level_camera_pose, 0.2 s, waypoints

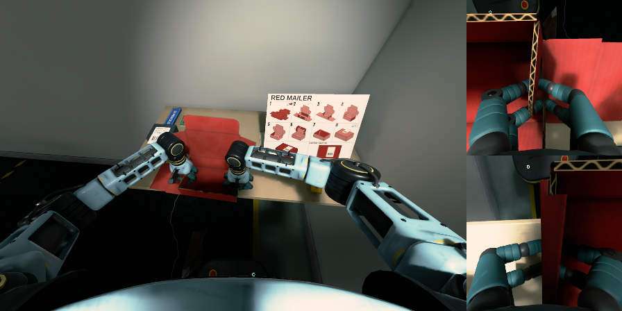R 26 614 312, 5 100 -1, -99 5 14, 5, tips 19 -5 107, 19 16 107, -19 15 107, -19 -5 107. L -205 605 348, 1 100 0, -99 1 17, 0, tips 18 -4 125, 19 -17 125, -19 -7 125, -19 7 125. Base. Head 0 52. Camera 617, 0 79 62, 100 0 0
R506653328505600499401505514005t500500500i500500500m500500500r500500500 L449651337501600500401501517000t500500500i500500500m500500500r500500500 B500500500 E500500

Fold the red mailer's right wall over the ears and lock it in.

R506653328505600499401505514000t500508493i500486489m500485489r500514487 L449654337500600500401500516000t500489493i500505500m500504499r500495499
